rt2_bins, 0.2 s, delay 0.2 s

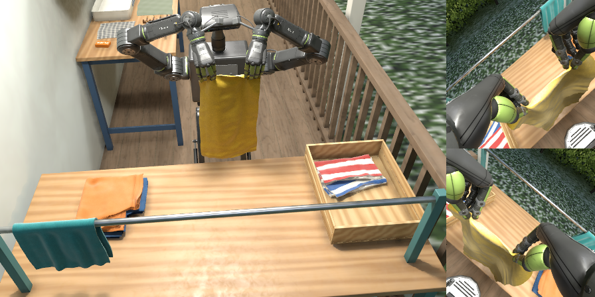R 358 -40 1289, -10 14 -99, 97 23 -6, 0, tips 16 39 125, 22 51 126, 9 52 126, -13 47 122, -28 49 109. L 359 102 1286, -10 -14 -98, -97 24 7, 0, tips 14 -38 125, 23 -50 126, 3 -50 126, -13 -47 121, -28 -49 110. Base. Camera 1729 -53 2119, -75 2 -66, 6 100 -3

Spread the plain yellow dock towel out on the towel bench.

0 133 128 112 128 125 129 255 128 128 128 128 128 128 128 128 128 128 128 128 128 128 128 132 128 112 128 125 129 255 128 128 128 128 128 128 128 128 128 128 128 128 128 128 128 128 128 128
